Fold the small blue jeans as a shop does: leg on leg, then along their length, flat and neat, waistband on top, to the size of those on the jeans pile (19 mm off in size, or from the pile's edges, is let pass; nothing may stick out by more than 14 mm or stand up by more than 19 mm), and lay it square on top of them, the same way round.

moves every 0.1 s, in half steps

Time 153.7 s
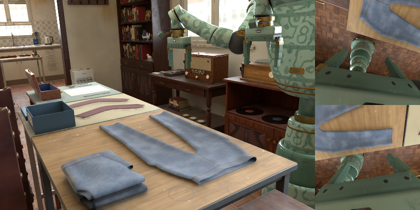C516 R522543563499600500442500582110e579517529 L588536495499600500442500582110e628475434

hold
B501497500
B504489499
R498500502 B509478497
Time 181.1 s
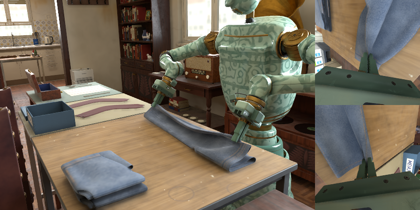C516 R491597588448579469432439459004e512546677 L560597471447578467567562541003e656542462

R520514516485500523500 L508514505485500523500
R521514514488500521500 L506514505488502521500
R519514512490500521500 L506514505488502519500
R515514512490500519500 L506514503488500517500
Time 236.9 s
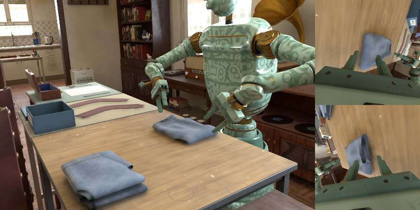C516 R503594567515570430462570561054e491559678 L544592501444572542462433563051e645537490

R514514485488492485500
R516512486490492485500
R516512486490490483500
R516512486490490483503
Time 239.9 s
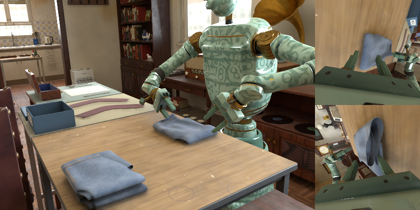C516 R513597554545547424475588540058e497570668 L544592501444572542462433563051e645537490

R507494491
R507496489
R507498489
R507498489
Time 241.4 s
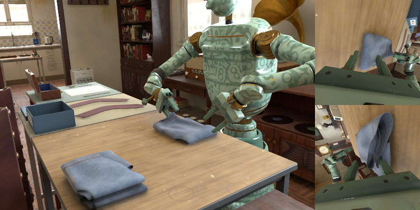C516 R516597549545547424475588540058e497570663 L544592501444572542462433563051e645537490

R503504506
R503506506500500500481
R504506504
R500504504500500500494
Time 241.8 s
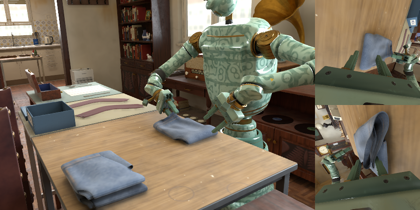C516 R516598550545547424475588540039e497571665 L544592501444572542462433563051e645537490

R500504504
R500506504500500500490
R500506504500500500493
R498506504500500500495
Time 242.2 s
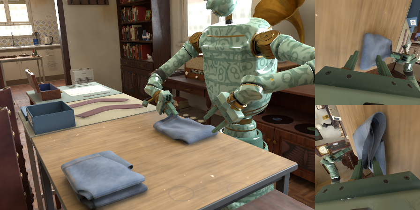C516 R516599551545547424475588540026e498572665 L544592501444572542462433563051e645537490

R498506504
R500506504500500500490
R500506504500500500493
R498506504500500500492
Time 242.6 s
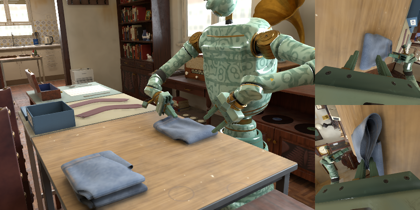C516 R516601552546547424476588540012e498572666 L544592501444572542462433563051e645537490

R498504504500500500494
R500504502500500500495
R500502502
hold
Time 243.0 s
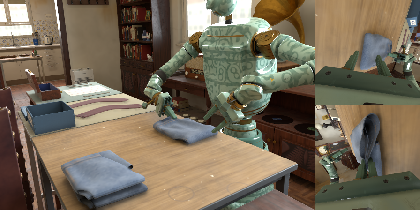C516 R515602552546547424476588540008e499573666 L544592501444572542462433563051e645537490

hold
R502500500
R502500498
R502498496
R504498496
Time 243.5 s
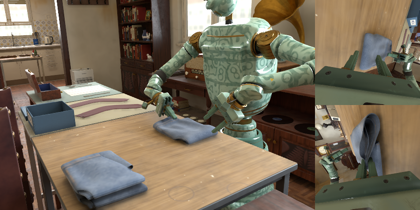C516 R515602552546547425476588540008e499573666 L544592501444572542462433563051e645537490

R505498494
R505498494
R505498494
R505498494
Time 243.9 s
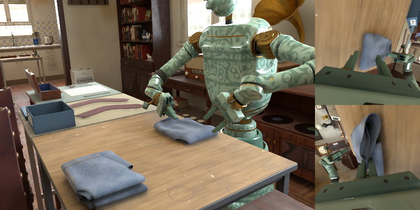C516 R516602550546547425476588540008e499573665 L544592501444572542462433563051e645537490

R503498494
R503498494
R504498496
R502498498
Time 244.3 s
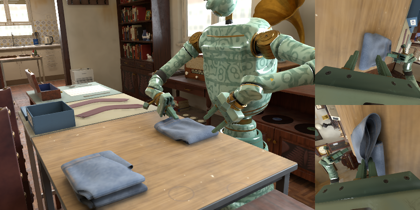C516 R517602549546547425475588540008e499573664 L544592501444572542462433563051e645537490

hold
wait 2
R504500498
R505502494500500500510
R505500494
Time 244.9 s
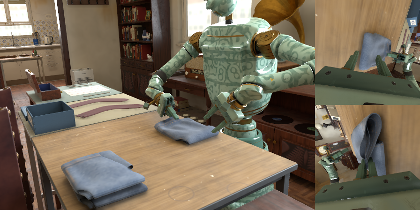C516 R517602549546547425476588540011e499573663 L544592501444572542462433563051e645537490

R502494496500500500509
R502490496
R504490496500500500510
R504492496
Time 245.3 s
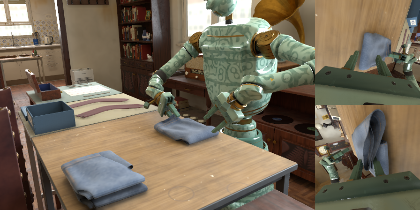C516 R518600548546547425476588540030e499572662 L544592501444572542462433563051e645537490

R502492498500500500510
R502492498
R500492498
R497492506
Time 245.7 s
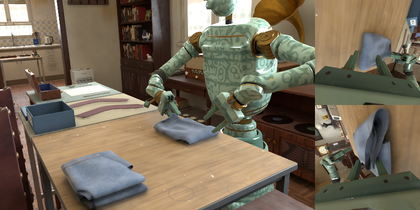C516 R518599547546547425476588541040e498572661 L544592501444572542462433563051e645537490

R492494515498500500504
R490496521
R490496521
R488496519
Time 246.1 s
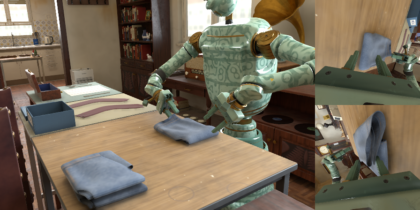C516 R516598551545547424476588540044e498571665 L544592501444572542462433563051e645537490

R490496519502500500503
R490498519502502502500
R490496517504502504500
R490496515504502504500
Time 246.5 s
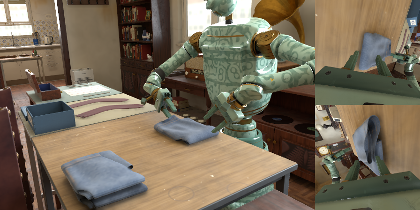C516 R514598555544549424475587542047e496570669 L544592501444572542462433563051e645537490

R492496515504504504500e488484515
R492496515504504504500
R490498515503504506500
hold
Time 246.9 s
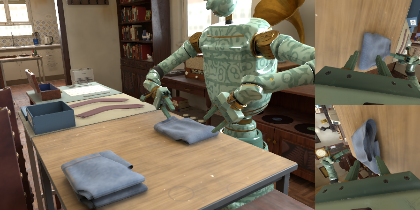C516 R512597558540552425473585545047e494567672 L544592501444572542462433563051e645537490

R500498504
hold
R500498500
R500498500502500500500 L502500502498500500497
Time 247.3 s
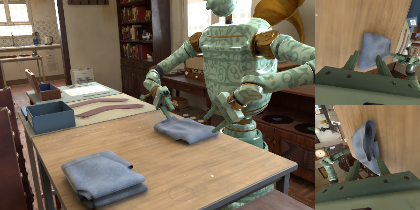C516 R511597558539553425472585545047e494567673 L544592501444572542461433563051e645537490

R500494500506502505500 L500500504496500500500
R498488500507506509497 L497500508494498499497
R498484500511508513500 L495500511492496497500
R498482500512508515500 L495500511490496497497
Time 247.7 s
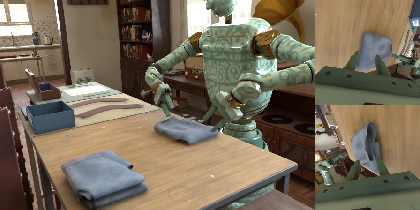C516 R511594558531560427468579552044e492563672 L543592503444575537459437566043e645537490

R498482498514508518500 L494502513486498496500
R496484498514510518500 L494502513486498498500
R496488498516510520500 L492502513486496498500
R496490498516510522497 L492502515486496498500
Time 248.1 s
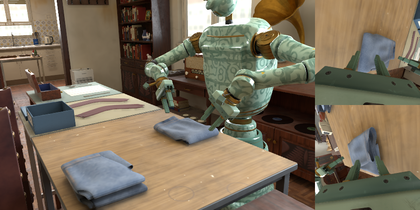C516 R510592558516572432462568563044e489558667 L541593506445579527457445571044e644537489

R498494496515510524500 L492502515484496498500
R501498494515510524500 L492500515484496498497
R503500490516510522500 L494500515486498496500
R503500488516508522500 L494502513486498496500
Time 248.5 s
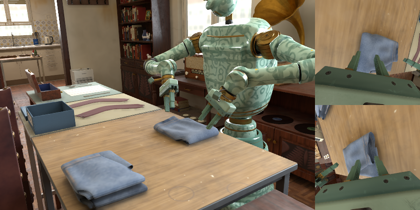C516 R510591556498580440456553573041e488554659 L540593509446582517454454576041e642538489

R504500486514506522500 L494502513488498499500
R506500487512506521500 L494502513488498499500
R505500489510506517500 L495500509490498499500
R505502491509504513500 L495500508492498499500
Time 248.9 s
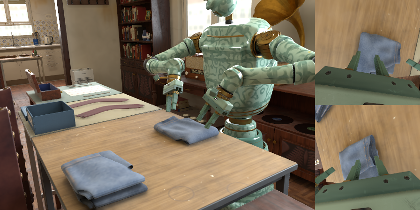C516 R510591553484584448453540579041e488551648 L538594511446584509452461579041e639540488

R503500494505502509500 L497500506
L500500504498500500500
hold
hold
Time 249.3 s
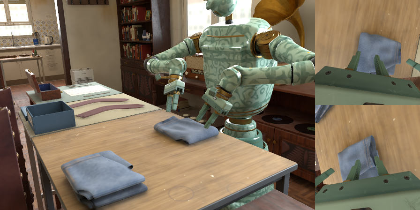C516 R511591552481584449452538579041e489550645 L538594512446584507452463579041e638541488

R502504500504500502503 L502504500494500497500
R502508500509500505505 L500510500491500495500
R500510500511498505500 L500512502489500493500
R498510502509500507500 L500512500489500493500
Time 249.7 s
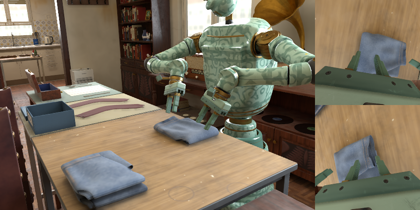C516 R511593552478586454451531581046e489549643 L538596512450587501450470581041e635542488

R500508502509500507500 L500512502489500493500
R500510500509500505500 L500514502489500493500
R500518500508500503500 L500518502
R502526500502500500503 L500520500
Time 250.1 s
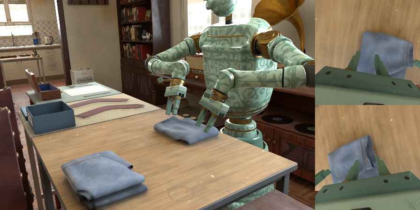C516 R510597552475588460450524583046e490549639 L538600512453588496449477583041e632544488

R502530500500500500500 L502522500
R500532502 L502522500
R500532502 L500522502
R500530502 L500522502498500500500
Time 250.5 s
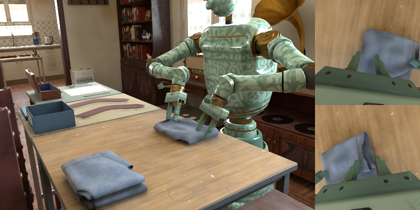C516 R510604552475588460450524583049e492553640 L538605512453588496449477583041e632546489

R500518500 L500516500
R502510500 L502508500
R502506500 L502506500
R500506500 L502506500
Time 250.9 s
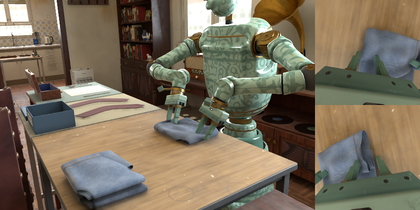C516 R511607552475588459450524583049e493555640 L538607512453588495449478583041e631548489

R500506500 L500506500
R500506502 L500504500
hold
hold
hold
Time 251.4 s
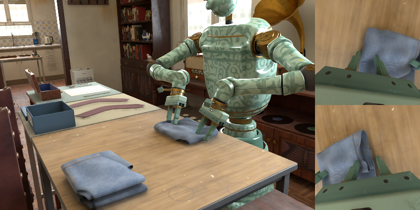C516 R510607552476588459450525583049e493556640 L538608512453588495449478583041e631548490

R502500498496500500494 L500500502502500502497
R502500496494500497489 L500500504506500503500
R502500496492500495500 L498498504508500505495
R502500496492500495493 L498498504508500505490
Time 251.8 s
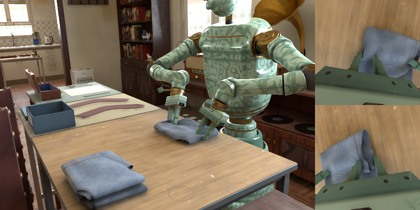C516 R511607551477587456450529582039e493557642 L537608512451587499450473582033e632548490

R503500494491500495500 L498498504508500505500
R502500496491500493496 L498498504509500505497
R504500496489500493500 L497498506511500507500
R504500496487500492495 L497500506511500507495
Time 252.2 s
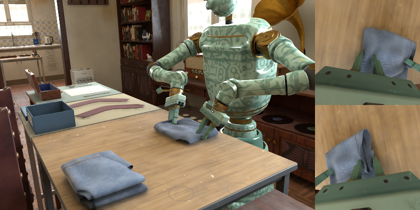C516 R511607551482584449452537579030e493559645 L537608513448585505451466580025e634547490

R503500494487500492500 L497500506511500507500
R502500496489500495500 L498500504511500507500
hold
R502500498498500498500 L500498502
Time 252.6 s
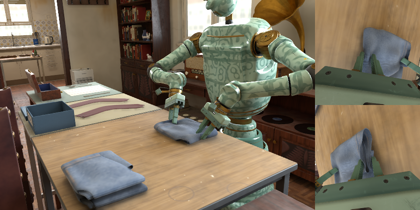C516 R512607550484581443453545576025e493561649 L536608514444582511453458577021e636547490

hold
hold
hold
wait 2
R502500496491500495495e499502512 L500500502509500505496
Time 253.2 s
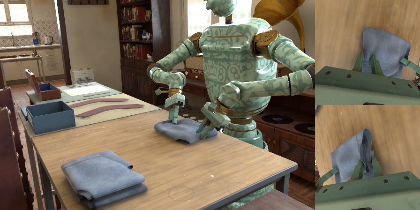C516 R512607550485580442454546576025e493561649 L536607514444582512453457577021e636547490

R505500494483500490500 L498500504517500510500
R504500496483500490495 L497498506519500512495
R504502496483500490500 L497498506519500512500
R502500496487500492495 L498498502517500510496
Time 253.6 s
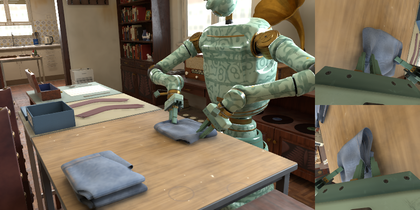C516 R512607549491573433458559569016e493563654 L536607515437574523457443570012e639546490

R504500498491500495500 L498498502513500508500
R502502498494500495495 L498500500506500505497
hold
L500500500500500502497
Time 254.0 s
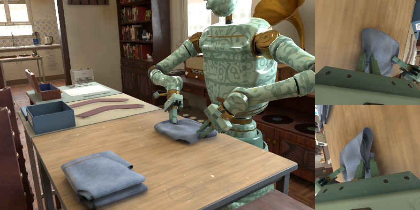C516 R512606549492571430459562567015e494565656 L536607515435572526459439567011e641546490

hold
R502502500500500500496 L500500502500500500497
R502502500500500500505
hold
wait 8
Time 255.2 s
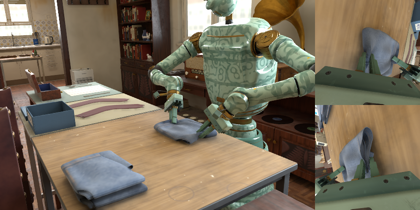C516 R512606549492571430459562567014e494565656 L536607515435571526459439567011e641546491

R502494498498500498500 L500492500504500502500
R502486498494500495500 L500484500508500505500
R502478500491500495500 L500478500509500505500
R502474500489500495500 L500476500509500505500
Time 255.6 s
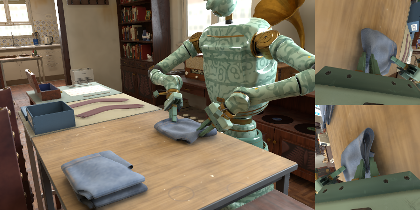C516 R513604549494569428461565565014e493565658 L536604515433568529461434564011e642545490

R500472500489500493500 L500472500509500505497
R500468498489500493505 L500468500509500507500
R500466500491500495500 L500466500509500507500
R500466502491500495500 L500466500508500505497
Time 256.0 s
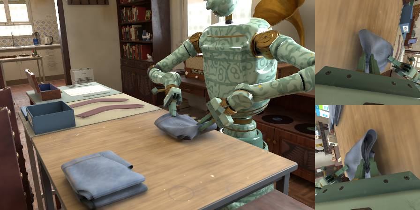C516 R513597549497563423464572560013e493564661 L536598515430563534464428559010e644542490

R498464500491500495500 L498466502508500505500
R498464500492500497500e491482507 L496464502508500505500
R496464502494500497500e489480507 L496464500506500505500
R494464503494500495500 L496464502506500505500
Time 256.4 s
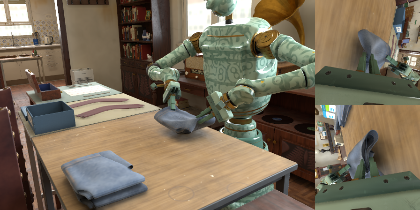C516 R512590549499559419466576556013e491561662 L535590515428559537466424556009e645540490

R492466503494500497500 L494466503
R492466501494500497500 L492468501504500502500
R494468501 L492470501504500502500
R494472503 L492472501
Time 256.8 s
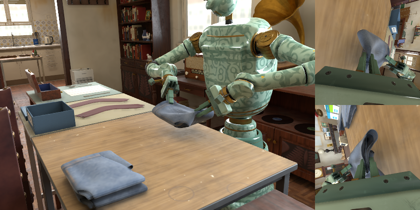C516 R510583549500556417468578553013e489558664 L533583515427556539468422553009e645539490

R492474503498500500500 L492474503
R494478501 L494478503
R498486502
L500496500502498500500
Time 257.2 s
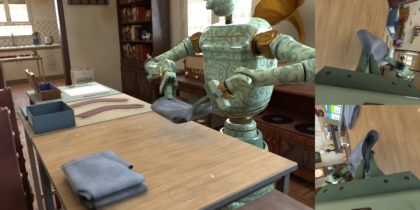C516 R509579549500556417468579553013e488555664 L532579516427556539468422553009e644538490

R500498500
hold
hold
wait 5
B501501500
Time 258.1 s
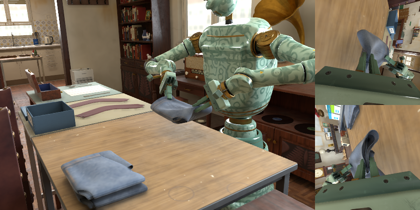C516 R509579549500556417468579553013e488555664 L532579516427556539467421552009e644538490

B504504500
B507508500
B510512500
B513515500
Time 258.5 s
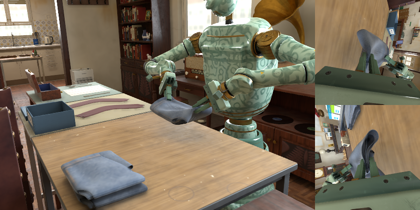C516 R508579545500556417468579553013e487555660 L531579511427556539467421552009e644538485

B515518500
B517521500
B520524500
B522526500
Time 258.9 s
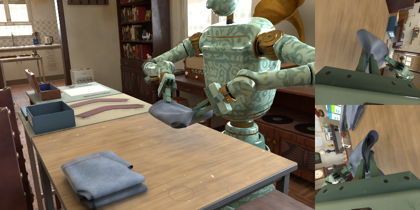C516 R507579533500556417468579553013e486555648 L529579500427556539467421552009e642538474

B523527500
B525529500
B526530500
B526530500
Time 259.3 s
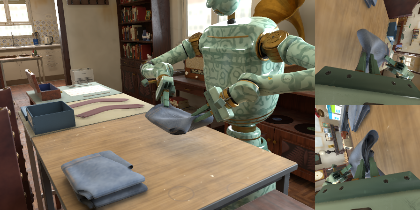C516 R504579517500556417468579553013e483555632 L527579483427556539467421552009e639538457

B525530500
B525530500
B524529500
B523527500
